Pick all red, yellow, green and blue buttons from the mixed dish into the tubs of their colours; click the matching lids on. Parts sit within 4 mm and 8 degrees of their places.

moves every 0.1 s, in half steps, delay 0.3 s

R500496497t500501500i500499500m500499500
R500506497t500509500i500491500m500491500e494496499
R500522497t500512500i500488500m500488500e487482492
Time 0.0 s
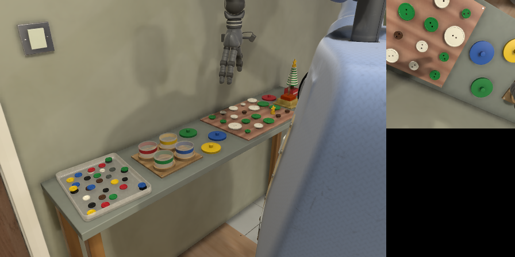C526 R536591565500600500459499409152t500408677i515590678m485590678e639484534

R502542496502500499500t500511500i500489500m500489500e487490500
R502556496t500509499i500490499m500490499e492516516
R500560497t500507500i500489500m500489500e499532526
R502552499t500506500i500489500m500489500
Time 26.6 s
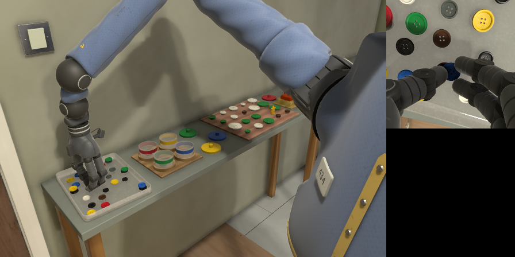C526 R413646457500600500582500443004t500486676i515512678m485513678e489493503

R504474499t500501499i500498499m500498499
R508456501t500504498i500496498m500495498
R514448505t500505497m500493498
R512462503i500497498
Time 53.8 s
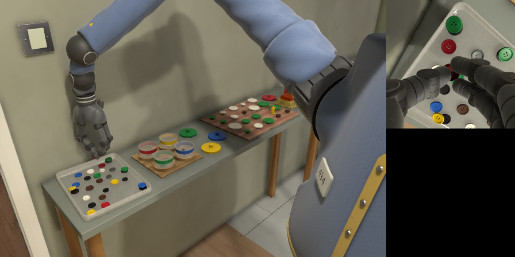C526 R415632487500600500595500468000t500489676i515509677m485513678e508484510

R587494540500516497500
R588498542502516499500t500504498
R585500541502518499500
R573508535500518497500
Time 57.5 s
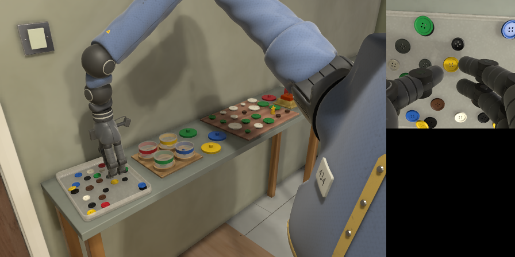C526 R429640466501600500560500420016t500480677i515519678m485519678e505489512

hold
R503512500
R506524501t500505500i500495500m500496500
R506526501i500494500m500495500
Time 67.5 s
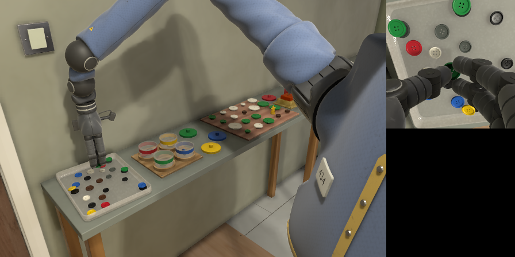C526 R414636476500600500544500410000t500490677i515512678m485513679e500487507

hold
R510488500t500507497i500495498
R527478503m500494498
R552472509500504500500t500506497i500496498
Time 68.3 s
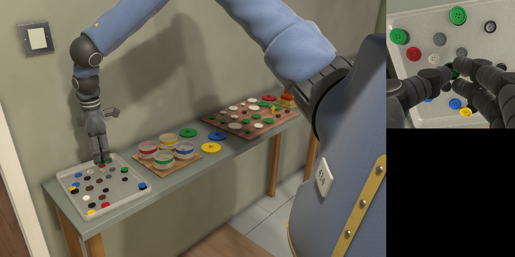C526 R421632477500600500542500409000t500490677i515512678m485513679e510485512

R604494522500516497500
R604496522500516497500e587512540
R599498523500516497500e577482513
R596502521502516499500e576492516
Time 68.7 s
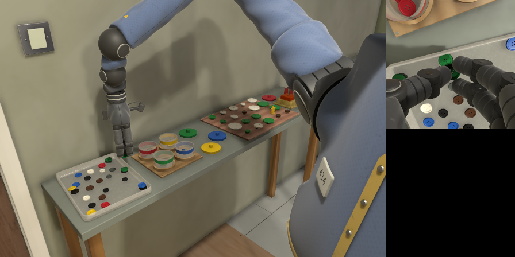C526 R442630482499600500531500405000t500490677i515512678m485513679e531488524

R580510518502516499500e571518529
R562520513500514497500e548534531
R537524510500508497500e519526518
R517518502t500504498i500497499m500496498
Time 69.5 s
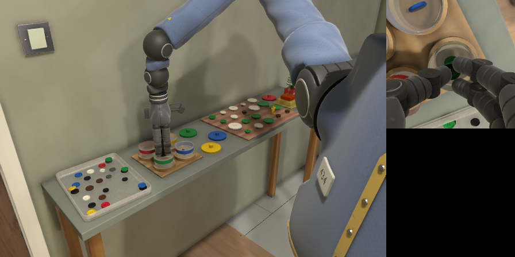C526 R468635489500600500515500401000t500490677i515512678m485513678e551491531

hold
Rt500498500
hold
hold
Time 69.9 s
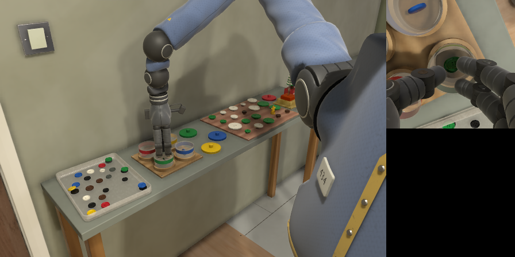C526 R469635489500600500515500401014t500481676i515518678m485518678e551491531

hold
R500498497
hold
hold
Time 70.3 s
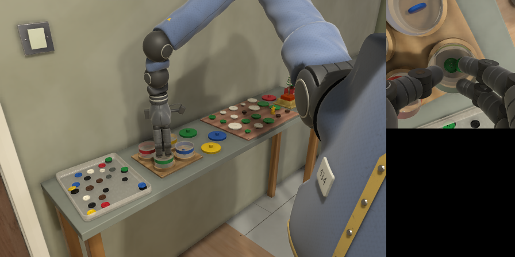C526 R468635489500600500515500401016t500480676i515519678m485518678e551491531

hold
R489488496
R474482492500502500500
R452482486500506500500
R433486480500510500500
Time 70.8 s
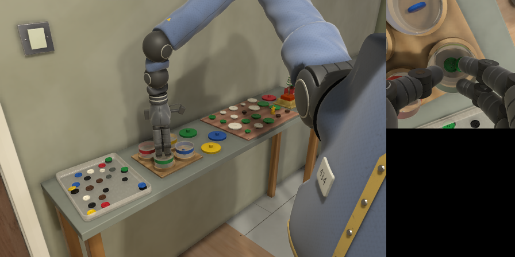C526 R468635489500600500515500401016t500480676i515519678m485518678e550491531

R416490478501512502500
R408494476501512502500e412492468
R402496476500512503500e411492464
R402496476498512501500
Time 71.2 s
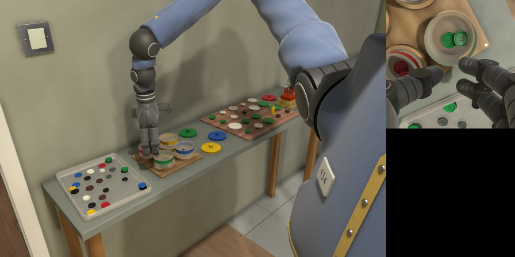C526 R457632486501600500510500401016t500480676i515519678m485518678e542490528

R402498476498512501500
R401500477500512503500
R398504481500512503500
R399504485500512503500
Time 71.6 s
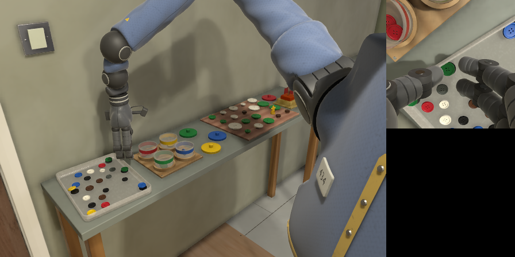C526 R434633480501600500501500400016t500480676i515519678m485518678e518486518

R400508490500512503500
R401512494500512503500
R413516497501512502500
R430520500502512503500
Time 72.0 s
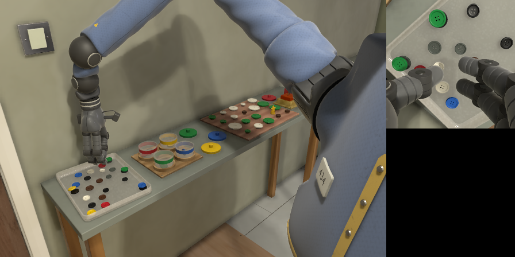C526 R415634477501600500493500400016t500480676i515519678m485518678e504487510

R454522499
R476520501502504506500
R493510500
R500500500
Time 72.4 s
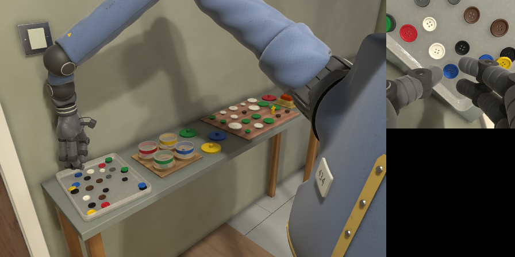C526 R397639477501600500485500401016t500480676i515519678m485518678e489491501

R502496499
hold
R502498499
R503510498
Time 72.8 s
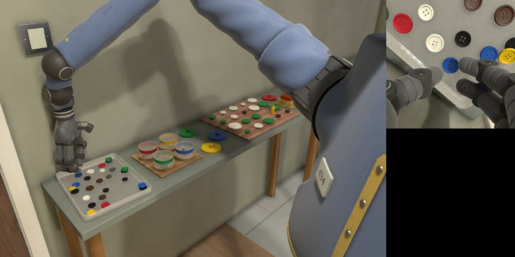C526 R395641477499600501484501401016t500480676i515519678m485518678e487494501

R502524496t500503500i500497500m500496500
R502526496t500505500i500496500m500495500
R500516497i500496500m500495500
R502504499500500500500t500505500i500496500m500494500
R503498498t500504500i500496500m500495500
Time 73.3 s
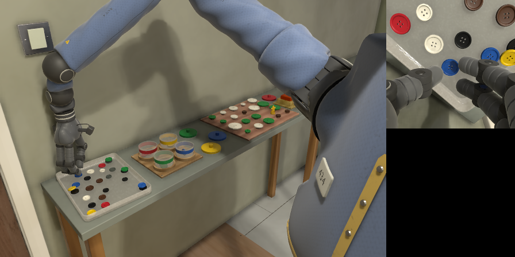C526 R395644476499600501484501401016t500480676i515518678m485518678e486495501

Rt500505500i500496500m500494500
R502494499t500505500i500496500m500499499
R502486499t500504500i500496500m500500499
R502472499t500501500i500499500m500498499
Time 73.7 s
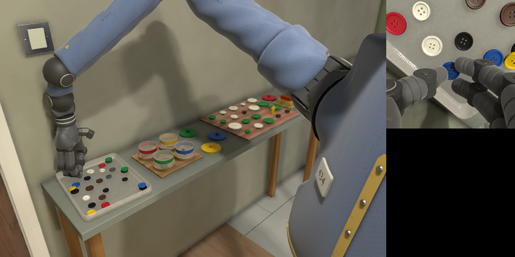C526 R395647476499600501484501401004t500486676i515514678m485512678e485496501

R509452498t500503498i500498499m500495499
R516438501499500498500t500506497i500496498m500492498
R514452502
Rt500507497
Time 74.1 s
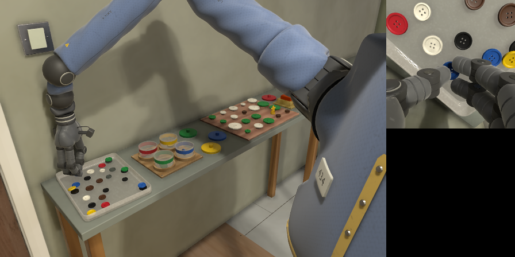C526 R395644476499600501484501401000t500489677i515511678m485511678e485495501

Ri500495498m500493497
hold
R503494498
R519482496i500496498
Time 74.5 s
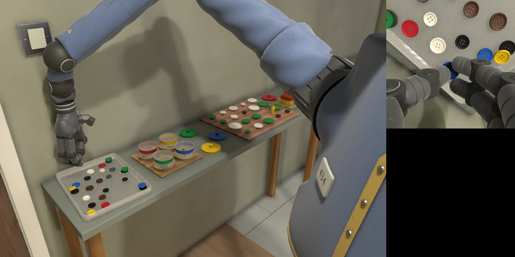C526 R397636477500600500484500401000t500488677i515511678m485510679e490491502

R540470493t500506497
R566468488500504500500m500494497
R588472484499510498500i500497499
R604478482499512498500t500506498m500494498
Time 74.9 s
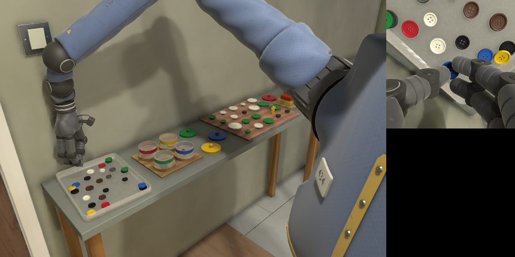C526 R399635477500600500484500401000t500488677i515511678m485510679e493489503

R608484482500510500500
R613488481500510500500t500505498
R613490481500512497500
R613492481500512497500m500495498
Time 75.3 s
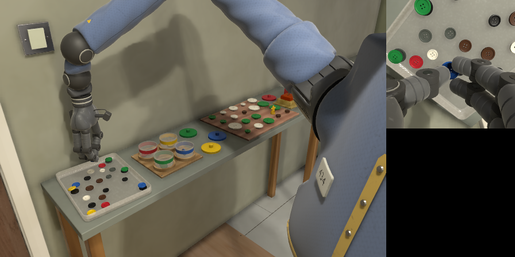C526 R415630474500600500479500402000t500488677i515511678m485510678e504487510

R613492481500512497500
R613494481499510498500
R614494483499510498500
R614496485500512497500
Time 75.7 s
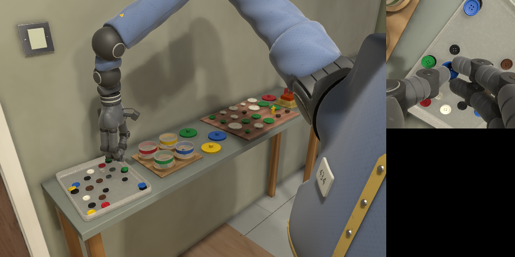C526 R441628471499600500470500405000t500488677i515511678m485510679e525488522

R611496492500512497500
R595498507500510497500e580522530
R577500523500508497500e576488511
R564500539500508497500e570448483
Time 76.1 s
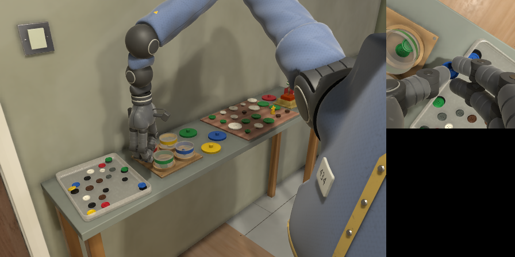C526 R461628468499600500463499407000t500488677i515511678m485510679e538492529

R549500566500510497500e573446481
R538502589502510499500e578476494
R529508603500510500500e578498504
R526514605500510500500e568508507
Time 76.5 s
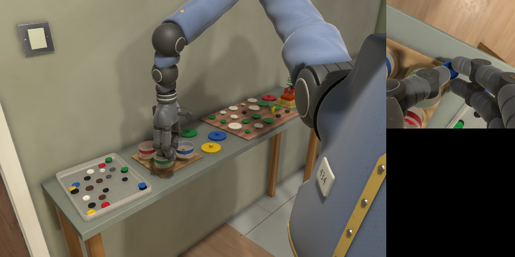C526 R478628473500600500457499410000t500488677i515511678m485510679e554490531

R520518594502512499500e551524515
R516520575503512498500e529526516
R510522547
R506520525
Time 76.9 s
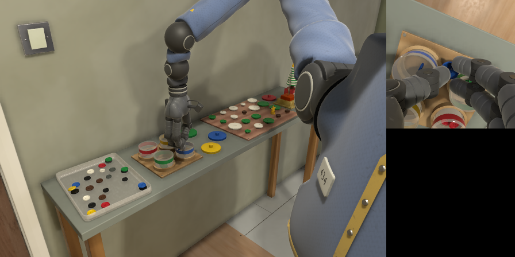C526 R485631496500600499450499414000t500488677i515511678m485510679e573488531

R503510508t500502498i500500499m500498498
Rt500496499i500504500m500504499
Rt500492500i500507500m500508499
R502496499i500508501m500509500
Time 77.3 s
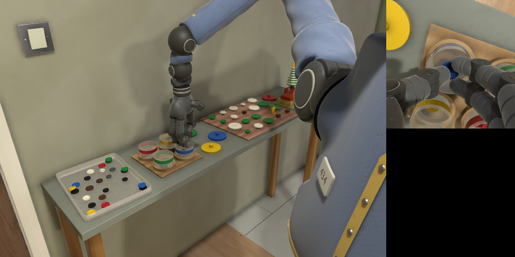C526 R487635505501600499446500416000t500488677i515511678m485510679e574491533

hold
Ri500502500
Rm500501500
hold
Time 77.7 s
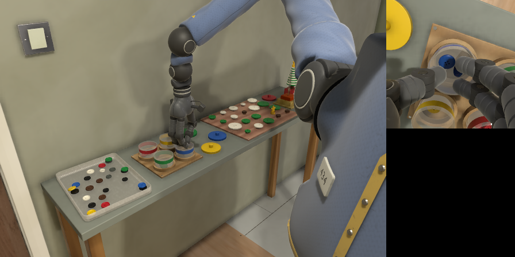C526 R487635505501600500446500416013t500481677i515517678m485517678e574491533

R498492497
R489480496500502500500
R472472493500504500500
R448472487500510500500
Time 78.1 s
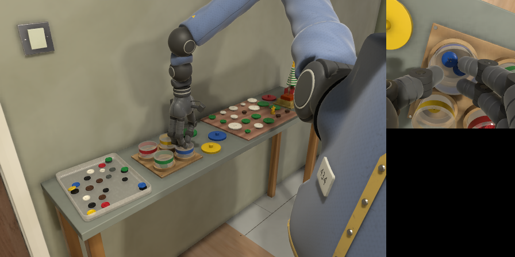C526 R487635505501600500446500416016t500480677i515518678m485519678e574491533

R428480484500514500500
R420490482500514500500
R421494481501512502500e436548521
R424494482500512503500
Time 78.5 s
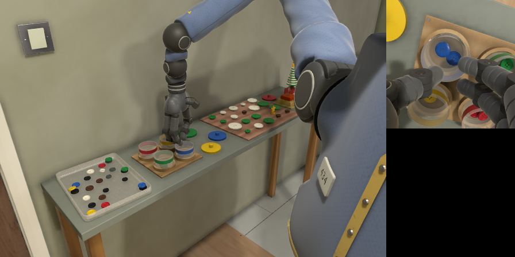C526 R481631504500600500443500417016t500480677i515518678m485519678e570491533

R428496484500512503500
R431498484500510500500
R428498484501510502500
R425500483501512502500e425486476
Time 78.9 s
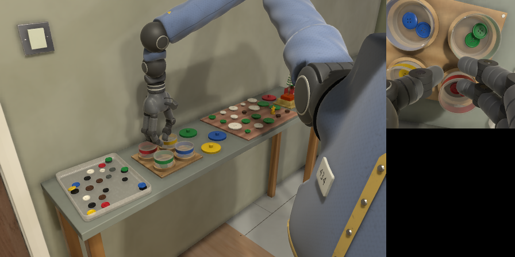C526 R464630500500600500436500423016t500480677i515518678m485519678e556499536

R425500483500512503500e421458457
R418502484500512503500e409444441
R408502481500514503500e405466446
R403510480500514503500e403496457
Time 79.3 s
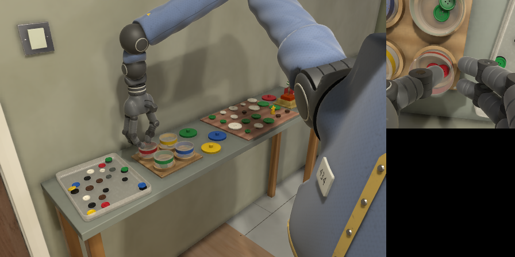C526 R448630497501600500430501429016t500480677i515518678m485519678e540497532

R400516480500516503500
R407522482500516503500e415532476
R424528484500516503500e428542484
R448530491500512503500
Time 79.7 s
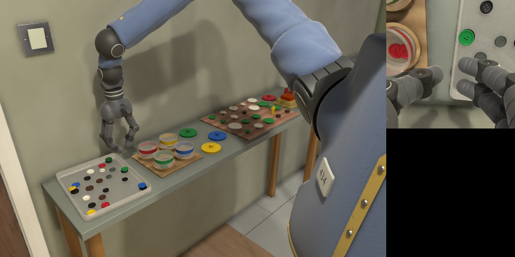C526 R427633493501600500423501436016t500480677i515518678m485519678e515489518

R474526495
R490516497500502503500
hold
hold
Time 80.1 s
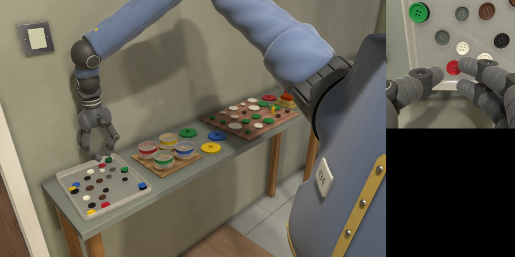C526 R413639490501600500417501444016t500480677i515518678m485519678e504494515

hold
R502500499
R502512499
R500524500501500502500t500504500i500496500m500496500
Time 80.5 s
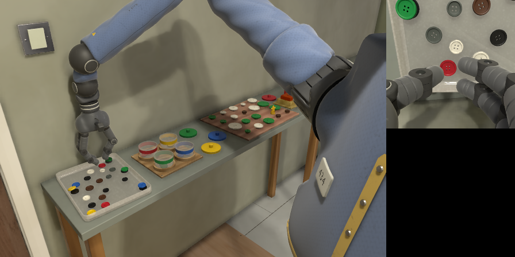C526 R411641490500600500417500445016t500480677i515518678m485519678e502496515

R500524500t500505500i500495500
R499514498t500505500m500495500
R503504498t500505500i500495500m500495500
Rt500505500i500495500m500495500
